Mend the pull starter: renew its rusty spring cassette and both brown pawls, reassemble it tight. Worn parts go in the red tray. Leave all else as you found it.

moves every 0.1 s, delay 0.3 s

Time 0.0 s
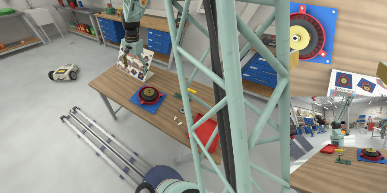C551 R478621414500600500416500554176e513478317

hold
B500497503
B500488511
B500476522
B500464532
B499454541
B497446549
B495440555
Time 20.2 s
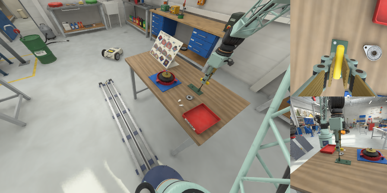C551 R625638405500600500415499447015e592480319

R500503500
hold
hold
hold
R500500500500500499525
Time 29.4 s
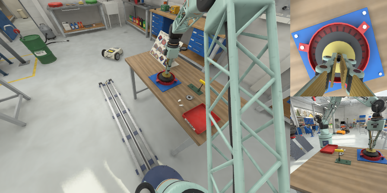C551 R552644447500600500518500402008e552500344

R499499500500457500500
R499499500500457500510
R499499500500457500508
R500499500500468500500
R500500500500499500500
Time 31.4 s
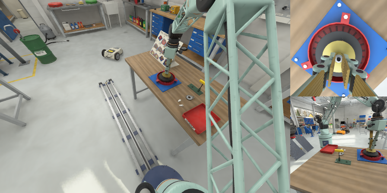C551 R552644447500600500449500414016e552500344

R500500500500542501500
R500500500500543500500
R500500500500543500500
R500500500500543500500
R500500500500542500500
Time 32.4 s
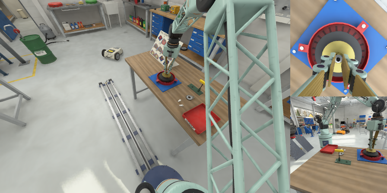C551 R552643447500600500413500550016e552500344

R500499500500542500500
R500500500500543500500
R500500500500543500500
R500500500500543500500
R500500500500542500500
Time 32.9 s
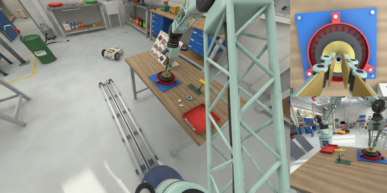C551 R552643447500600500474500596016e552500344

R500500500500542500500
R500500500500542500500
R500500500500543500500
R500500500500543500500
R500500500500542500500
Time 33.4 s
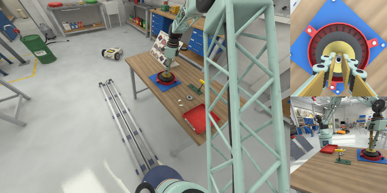C551 R552643447500600500549500587016e552500344

R500500500500542500500
R500500500500535500500
R500500500501519500500
hold
hold
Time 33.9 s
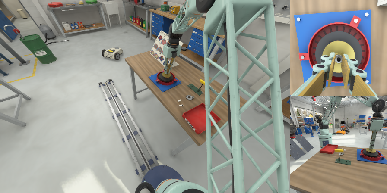C551 R552644447500600499596500528016e552500344

hold
R500501500499482500484
R500502501500465500500
R500502501500457500500
R500500500500457500500
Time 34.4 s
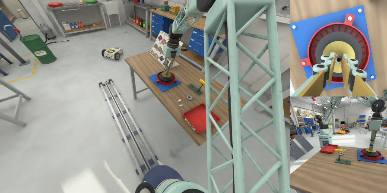C551 R552643447500600500598500520016e552500344

R500500500500457500500
R501500500500457500500
R501500500500457500500
R501500500500458500500
R501500500500458500500
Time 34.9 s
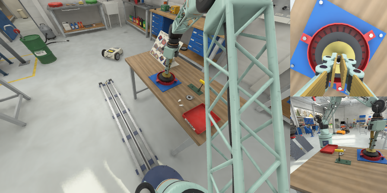C551 R551644447500600500556500583008e552500345

R501500501500457500500
R501500501500457499500
R501499501500458499500
R501499501500458499500
R501499501500457500500
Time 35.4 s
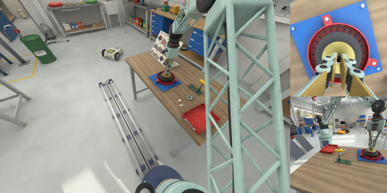C551 R551644447499600500481500598008e552500345

R501499501501457500500
R501499502501457500500
R501499502500458500500
R500500501500458499500
R500500501501458500500
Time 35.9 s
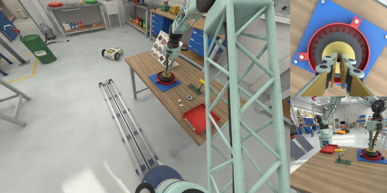C551 R552644447500600500413500549008e552500344

R500500501501457500500
R500500502500457500500
R500500501500457499500
R500500501501458500500
R500500501501458500500
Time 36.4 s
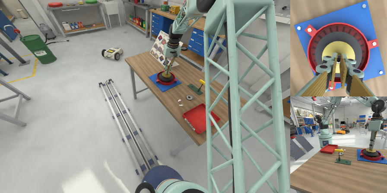C551 R552644446500600500402500482007e552500344

R500500501500457500500
R499500501500457500500
R499500501500458500500
R499500501501458500500
R499500501501457500500
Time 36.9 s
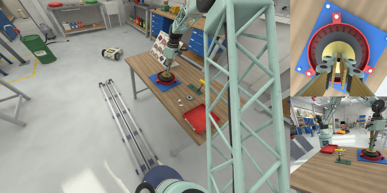C551 R552644446500600500443500418007e552500344

R499500501500457500500
R499500501500458500500
R499500501500458501500
R499500501500457501500
R499500501500457500500
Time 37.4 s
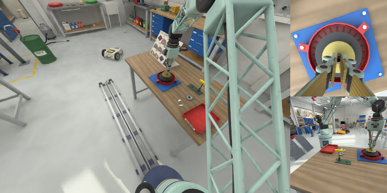C551 R552644447500600500518500402007e552500344

R499500500501458500500
R499500500501458500510
R499500500500457501508
R499500500500467500500
R501500500500499500500
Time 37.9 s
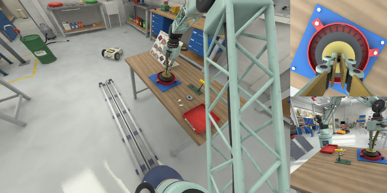C551 R552644447500600500582500442007e552500344

R500499500500529500500
R500500500500542500500
R500500500500543500500
R500500500500543500500
R500500500500543500500
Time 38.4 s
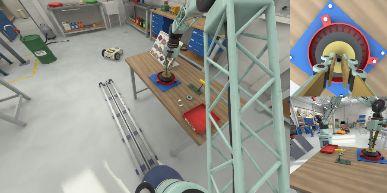C551 R552644447500600500582500443016e552500344

R500500500500543500500
R500500500500543500500
R500500500500542500500
R500500500500542500500
R500500500500542500500
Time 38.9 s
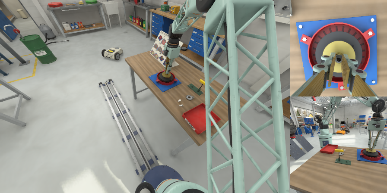C551 R552644447500600500525500403016e552500344

R500500500500543500500
R500500500500543500500
R500500500500543500500
R500500500500542500500
R500500500500542500500
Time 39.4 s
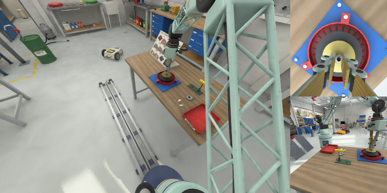C551 R552644447500600500449500414016e552500344

R500500500500542500500
R500500500500542500500
R500500500500543500500
R500500500500543500500
R500500500500543500500
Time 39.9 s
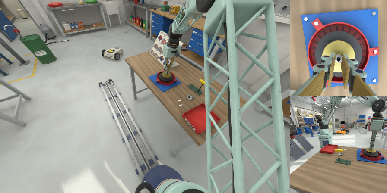C551 R552644447500600500403500474016e552500344

R500500500500543500500
R500501500500542500500
R500500500500542500500
R500500500500542500500
R500500500500542500500
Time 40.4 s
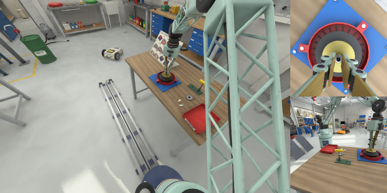C551 R552644447500600500418500557016e552500344

R500500500500543500500
R500500500500543500500
R500500500500542500500
R500500500500542500500
R500500500500543500500
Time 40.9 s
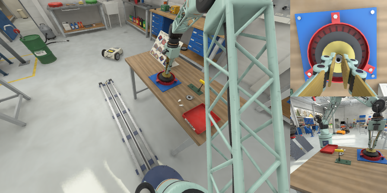C551 R552644447500600500474500597016e552500344

R500500500500543500500
R500500500500543500500
R500500500500542500500
R500500500500542500500
R500500500500542500500
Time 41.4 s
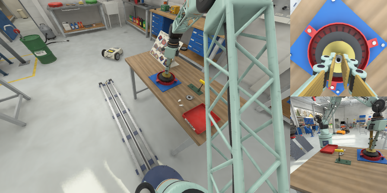C551 R552644447500600500550500587016e552500344

R500500500500543500500
R500500500500535500500
R500500500500518500500
R500500500500505500500
hold
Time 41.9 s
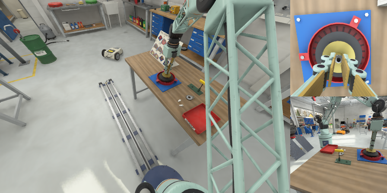C551 R552644447500600500596501527016e552500344

hold
R500501500500482500484
R500502500500465500500
R500502500500457500500
R500501500500457500500
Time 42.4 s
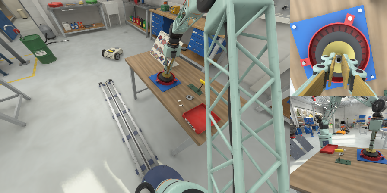C551 R552644447499600500598501520016e552500344

R500501500500457500500
R500501500500457500500
R500501500500458500500
R500501500500458500500
R500501500500457500500
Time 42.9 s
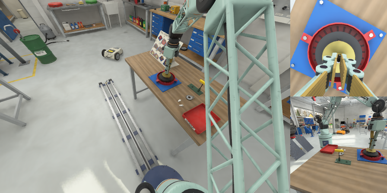C551 R552644447500600500556500583007e552501345

R500501500500457500500
R500501500500458500500
R500501500500458500500
R500501501500457500500
R500501501500457500500
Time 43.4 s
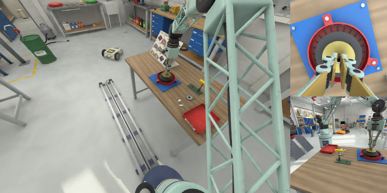C551 R552644447500600500481500598007e552500344

R500501501500458500500
R500501501501458500500
R500501501500457500500
R500501501500457500500
R500501501500458500500
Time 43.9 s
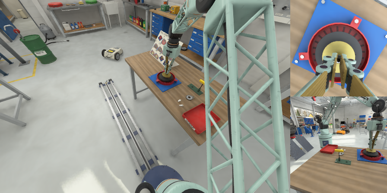C551 R552644447500600500418500557007e552500345

R500501501501458500500
R500501501501457500500
R500501501500458500500
R500501501500458500500
R500501501500457500500
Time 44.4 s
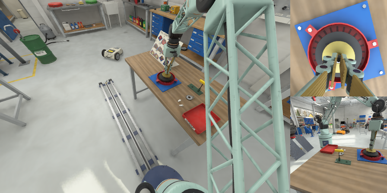C551 R552644446500600500402500482007e552500344

R500501501500457500500
R500501501500458500500
R500501501501458500500
R500501501501457500500
R499501501500457500500
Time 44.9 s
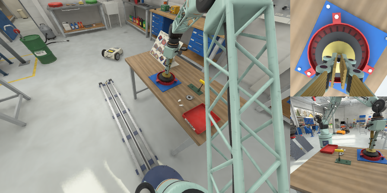C551 R552644447500600499443500418007e552500344

R499500501500458500500
R500500501500458500500
R500500500500457500500
R500500500500457500500
R499500500500457500500
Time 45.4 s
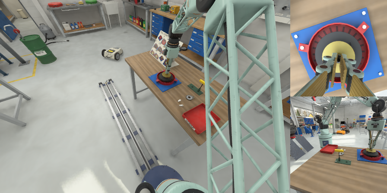C551 R552644447500600500517500402007e552500344

R499500500500457500500
R500500500500458500510
R500500500500458501508
R500500500500468501500
R500500500500499500500
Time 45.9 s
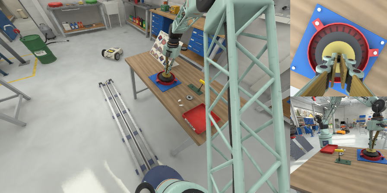C551 R552644447500600500582500443007e552500344

R500501500500528500500
R500500500500542500500
R500500500500544500500
R499500500500543500500
R500500500500543500500
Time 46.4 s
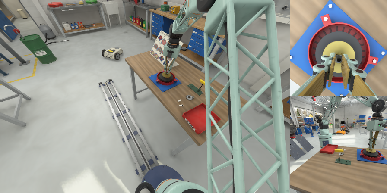C551 R552644447500600500586500450016e552500344

R500500500500543500500
R500500500500542500500
R500500500500542500500
R500500500500542500500
R500500500500543500500
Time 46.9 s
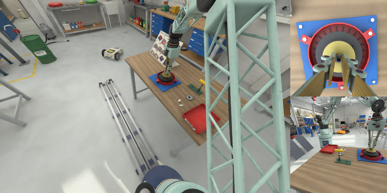C551 R552644447500600500525501403016e552500344

R500500500499543500500
R500500500499542500500
R500500500500543500500
R500500500500543500500
R500500500500542500500
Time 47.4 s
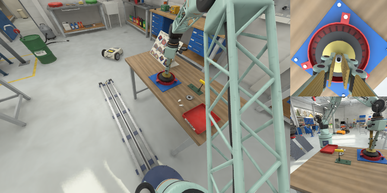C551 R552644447500600500449500414016e552500344

R500500500500542500500
R500500500500543500500
R500500500500543500500
R500500500500543500500
R500500500500542500500
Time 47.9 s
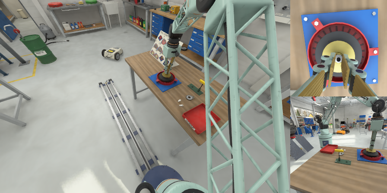C551 R552644447500600500403500474016e552500344

R500500500500542500500
R500500500500542500500
R500500500500543500500
R500500500500543500500
R500500500500543500500
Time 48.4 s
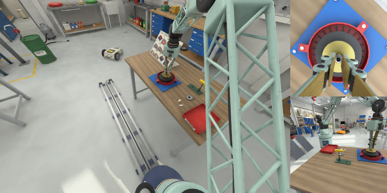C551 R552644447500600500413500550016e552500344

R500500500500542500500
R500500500500542500500
R500500500500542500500
R500500500500543500500
R500500500500543500500
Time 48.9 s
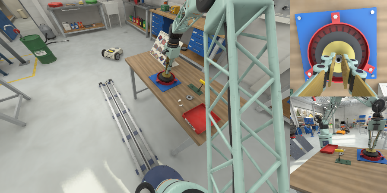C551 R552643447500600500474500597016e552500344

R500500500500543500500
R500501500500543500500
R500500500500542500500
R500500500500542500500
R500500500500542500500
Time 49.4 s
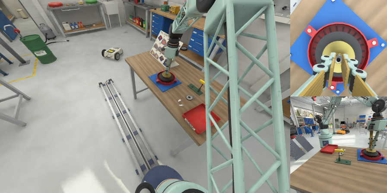C551 R552644447500600500550500587016e552500344

R500500500500543500500
R500500500500535500500
R500500500500518500500
hold
R500500500500500500500
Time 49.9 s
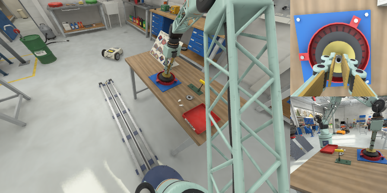C551 R552644447500600500596500527016e552500344

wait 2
R500501500500482500484
R500501500500465500500
R500501500500457500500
R500500500500457500500
R500500500500457500500
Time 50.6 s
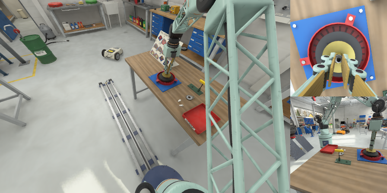C551 R552644447500600500596500527016e552500344

R500500500500457500500
R500500500500458500500
R500500500500458500500
R500500500500458500500
R500500500500457500500
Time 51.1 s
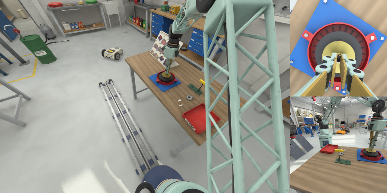C551 R552644447500600500549500587008e552500344

R500499500500457500500
R500499500500457500500
R500499501500458500500
R500499501500458500500
R500499501500457500500
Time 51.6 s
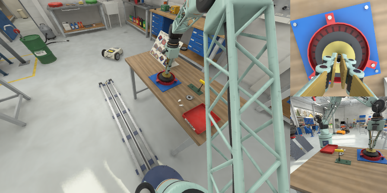C551 R552644446500600500473500596008e552500344

R500499501500457500500
R500499501500458500500
R500499501500458500500
R500499501501457500500
R500499501501457500500
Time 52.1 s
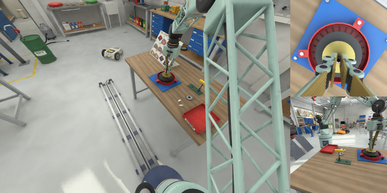C551 R552644447500600500413500550008e552500344

R500499501500458500500
R500499501500458500500
R500499501500457500500
R500499501501457500500
R500499501500458500500
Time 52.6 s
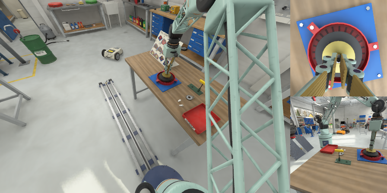C551 R552644446500600500403500474008e552500344

R500499501500458500500
R500499501500458500500
R500499501501457500500
R500499501501457500500
R500499501500457500500
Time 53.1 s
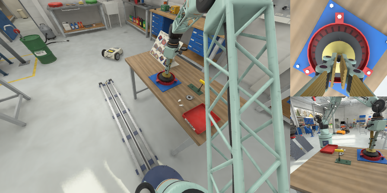C551 R552644446500600499450500414008e552500344

R500499501500458500500
R500499500500458500500
R500499500501457500500
R500499500500457500500
R500499500500458500500
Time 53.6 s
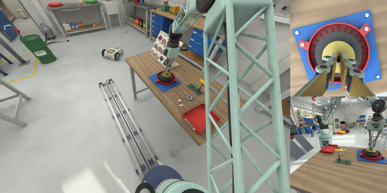C551 R552644446500600499525499403008e552500344

R500499500500458500510
R500499500500457500508
R500499500500467500500
R500499500500498500500
R500501500500527500500
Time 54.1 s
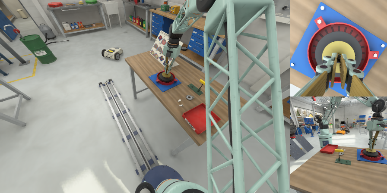C551 R552644447500600500586500449007e552500344

R500501500500540500500
R500500500500542500500
R500500500500542500500
R500500500500541500500
R500500500500541500500
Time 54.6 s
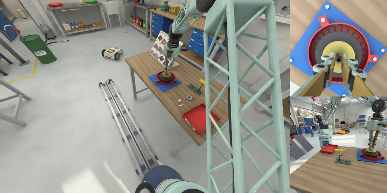C551 R552644447500600500583500444016e552500344

R500500500500541500500
R500500500500541500500
R500500500500541500500
R500500500500541500500
R500500500500541500500
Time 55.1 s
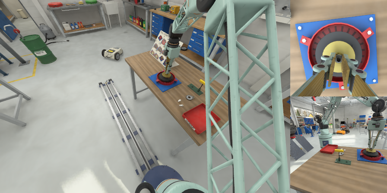C551 R552643447500600500515500401016e552500344

R500500500500541500500
R500500500500541500500
R500500500500541500500
R500501500500540500500
R500500500500540500500
